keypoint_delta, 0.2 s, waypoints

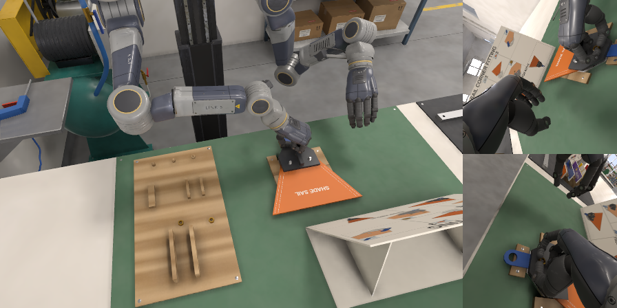R 163 686 564, 0 100 1, 100 0 -4, 0, tips 18 37 105, 23 57 107, 7 43 67, -10 40 60, -21 40 54. L 336 603 596, 25 93 -29, 33 20 92, 30, tips 15 -24 125, 21 -69 126, 4 -69 125, -12 -70 122, -27 -72 109. Base. Camera 699, -3 78 62, 100 3 0

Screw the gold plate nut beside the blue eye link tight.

R502500497495500494503500506t498498499i503503500m500500501r500500501l500500501 L500500500499500495502501504t500500500i500500499m500500500r500500500l499501500 B500500500
